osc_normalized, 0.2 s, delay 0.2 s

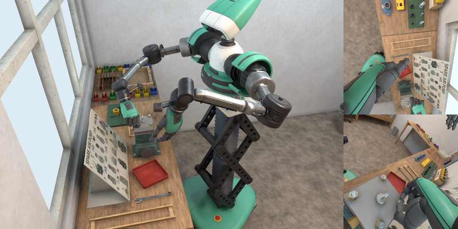R 491 -60 192, 0 0 -100, -10 99 0, 1, tips 19 34 107, 19 58 109, 6 43 67, -10 40 60, -21 40 54. L 502 302 450, 32 -85 -41, 8 -41 91, 10, tips 69 -88 87, 29 -109 120, 5 -116 127, -18 -110 121, -41 -93 104. Base. Camera 769 1110 1057, -32 -77 -56, -91 40 -4

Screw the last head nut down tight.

[-0.001, -0.005, 0.000, -0.003, -0.001, -0.424, 1.00, 0.000, 0.000, 0.000, 0.000, 0.000, 0.000, 0.000, 0.000, 0.000, -0.003, 0.005, -0.006, 0.000, 0.000, 0.000, 0.000, 0.000, 0.000, 0.000, 0.000, 0.000, 0.80, 0.000, 0.000, 0.000, 0.000, 0.000, 0.000, 0.000, 0.000, 0.000, 0.000, 0.000, 0.000, 0.000, 0.000, 0.000, 0.000, 0.000, 0.000]
